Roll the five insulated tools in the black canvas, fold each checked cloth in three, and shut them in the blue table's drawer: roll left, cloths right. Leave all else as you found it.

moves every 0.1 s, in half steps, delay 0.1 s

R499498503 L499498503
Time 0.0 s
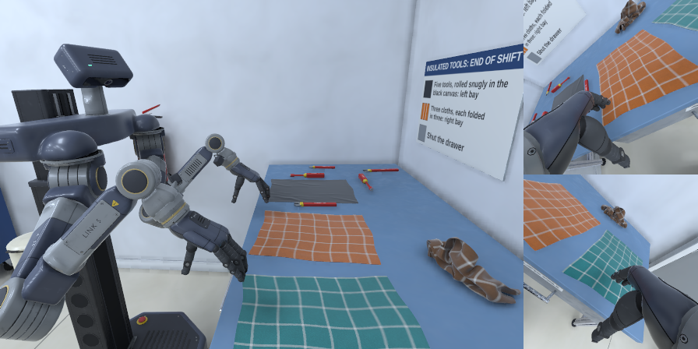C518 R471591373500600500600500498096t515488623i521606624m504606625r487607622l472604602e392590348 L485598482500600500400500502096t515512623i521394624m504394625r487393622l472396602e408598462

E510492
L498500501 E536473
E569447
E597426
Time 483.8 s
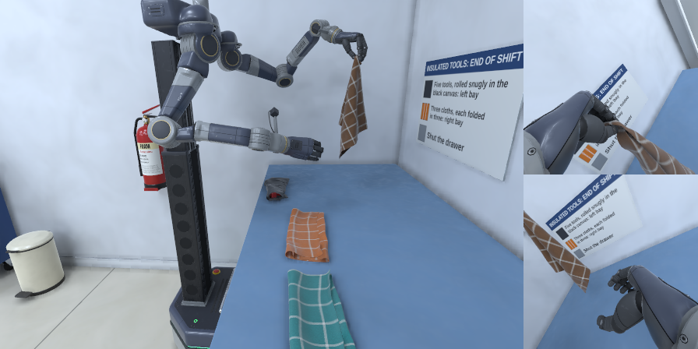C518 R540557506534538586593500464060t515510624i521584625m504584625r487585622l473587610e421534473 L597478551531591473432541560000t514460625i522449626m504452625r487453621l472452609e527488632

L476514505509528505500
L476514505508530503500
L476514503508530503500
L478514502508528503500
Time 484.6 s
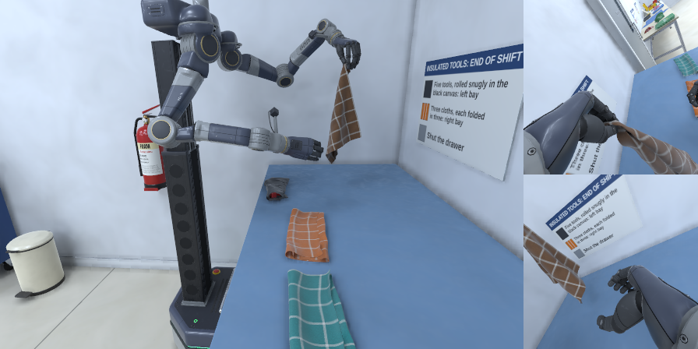C518 R540557506534538586593500464060t515510624i521584625m504584625r487585622l473587610e420534473 L587485552514596476464527589000t514460625i522449626m503452625r487453621l472452609e527488631

L478512502508528503500
L476512501510528503500
L478510500510530503500
L478510500508530503500
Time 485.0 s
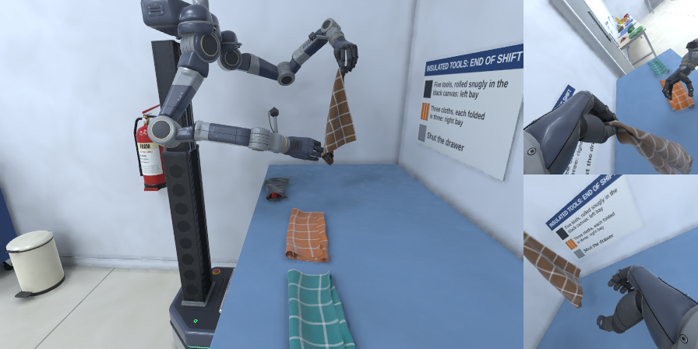C518 R540557506534538586593500464060t515510624i521584625m504584625r487585622l473587610e421533473 L583488552507598481484520597000t514460625i522449626m503452625r487453621l472452609e529486629

L478510502508528503500
L478510502510530503500
L478510500510530503500
L478508500510528503500
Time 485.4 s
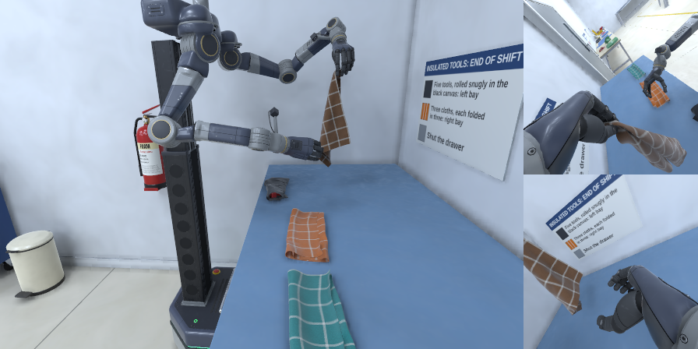C518 R540557506534538586593500464060t515510624i521584625m504584625r487585622l473587610e421533473 L578490553501599487506513599000t514460625i522449626m503452625r487453621l472452609e531483625

L478508500510528501500
L478506500510528497500
L476508503509528493500e507486489
L476508503509528493500e505486491
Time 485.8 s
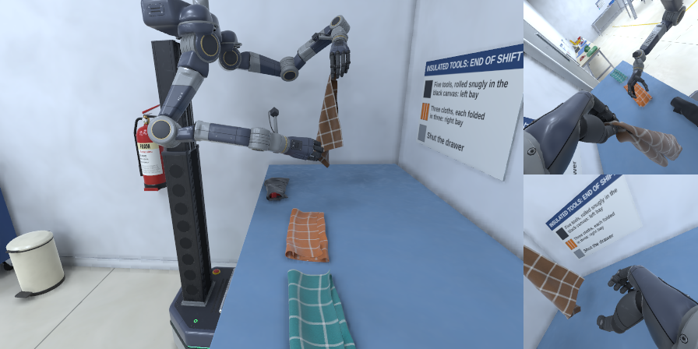C518 R540557506534538586593500464060t515510624i521584625m504584625r487585622l473587610e420533473 L574493553500600494528505596000t514460625i522449626m503452626r487453621l472452609e532481621

L476506503509528493500
L478506500511528493500
L478506500511528493500
L478506500509528493500e503484494
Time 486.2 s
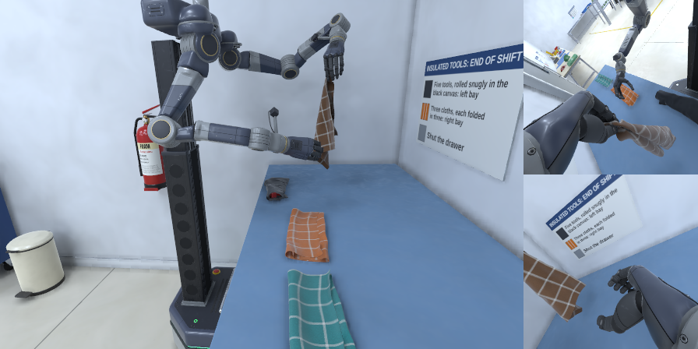C518 R540557506534538586593500464060t515510624i521584625m504584625r487585622l473587610e420533473 L569494553506600502548496588000t513460625i522449626m503452626r487453621l472452609e533479619

L478506502509528493500e500476504
L478506504509528493500e502468504
L476506503509528491500e502466504
L478504502509528491500e502466502
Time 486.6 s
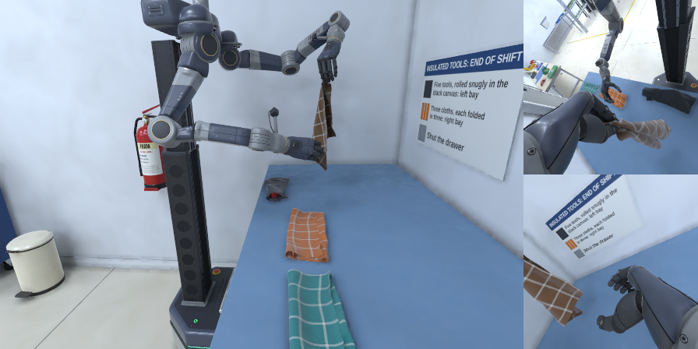C518 R540557506534538586593500464060t515510624i521584625m504584625r487585622l473587610e420533473 L565496554512599507565487575000t513460625i522449626m503452626r487453621l472452609e534474619

L478504502509528493500e502470498
L478504502509528493500e502470496
L478504500511528493500e500466496
L478504502509528493500e500466496
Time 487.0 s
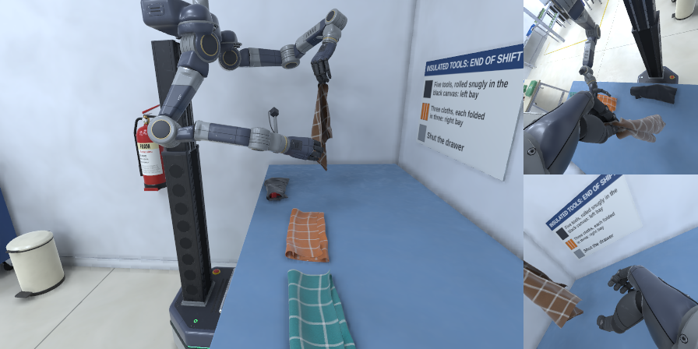C518 R540557506534538586593500464060t515510624i521584625m504584625r487585622l473587610e421533473 L562497554521597511578477558000t513460625i522449626m503452626r487453621l472452609e534467620

L480502502507524493500e500466496
L484502502508520495500e498468496
L488502503506514495500e499474494
L490500503504510498500e498482498
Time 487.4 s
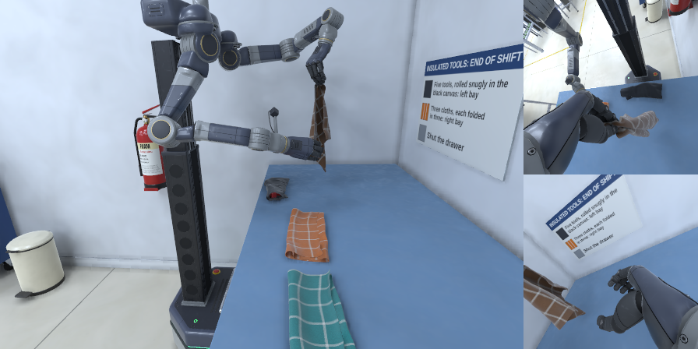C518 R540557506534538586593500464060t515510624i521584625m504584625r487585622l473587610e420533473 L558498554527595513586470542000t513460625i522449626m503452626r487453621l472452609e533459620

Le498490500
hold
L498500500
hold
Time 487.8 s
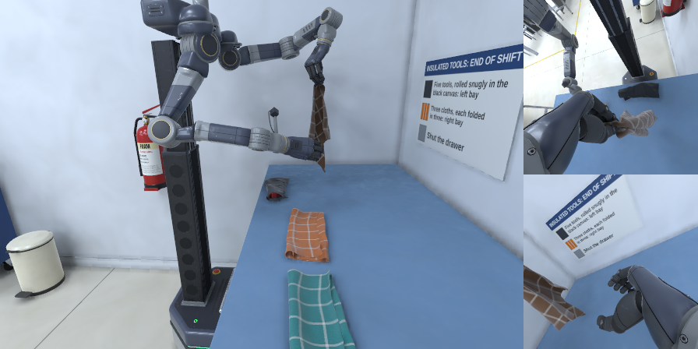C518 R540557506534538586593500464060t515510624i521584625m504584625r487585622l473587610e421533473 L558498555528595513587469539000t513459625i522449626m503452626r487453621l472452609e533457620

E500501
E500513
E500529
E500537
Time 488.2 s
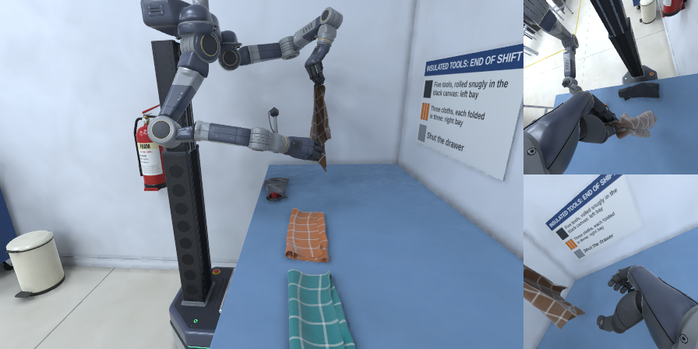C518 R540557506534538586593500464060t515510624i521584625m504584625r487585622l473587610e421533473 L558498555528595513587469539000t513459625i522449626m503452626r487453621l472452609e533457620

E500529
hold
hold
hold
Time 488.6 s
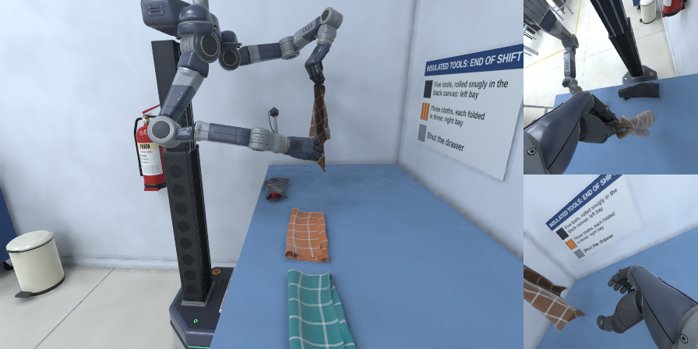C518 R540557506534538586593500464060t515510624i521584625m504584625r487585622l473587610e421533473 L558498555528595513587469539000t513459625i522449626m503452626r487453621l472452609e533457620

hold
hold
hold
hold
hold
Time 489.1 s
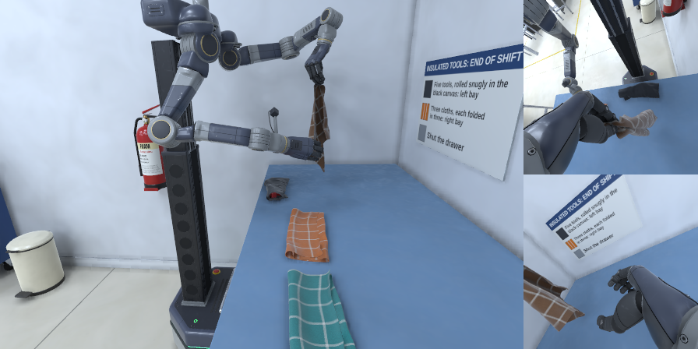C518 R540557506534538586593500464060t515510624i521584625m504584625r487585622l473587610e421533473 L558498555528595513587469539000t513459625i522449626m503452626r487453621l472452609e533457620

hold
hold
hold
hold
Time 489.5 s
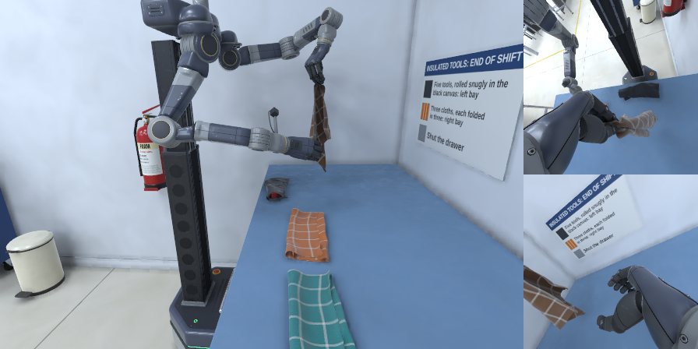C518 R540557506534538586593500464060t515510624i521584625m504584625r487585622l473587610e421533473 L558498555528595513587469539000t513459625i522449626m503452626r487453621l472452609e533457620

hold
hold
hold
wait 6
R496502504502500502500
